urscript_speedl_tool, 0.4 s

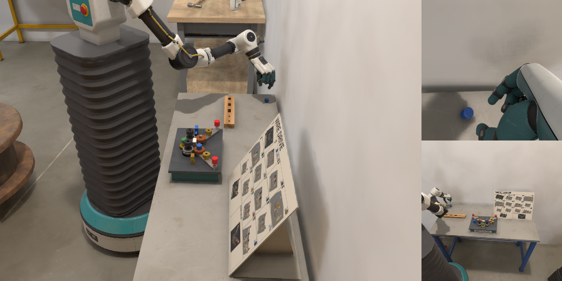R 246 810 1618, -1 100 0, 79 1 -61, 18, tips 15 24 124, 15 70 125, 6 44 74, -10 40 66, -21 39 60. Base. Camera 1696, 0 57 82, 100 0 0

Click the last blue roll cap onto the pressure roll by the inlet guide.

speedl(in_tool([0.005, 0.029, 0.031, 0.02, 0.01, 0.29]), a=5)
rq_move(209)
set_thumb([0.000, 0.000, 0.000])
set_index([0.000, 0.000, 0.000])
set_middle([0.000, 0.000, 0.000])
set_ring([0.000, 0.000, 0.000])
set_little([0.000, 0.000, 0.000])
set_base([0.000, 0.000, 0.000])
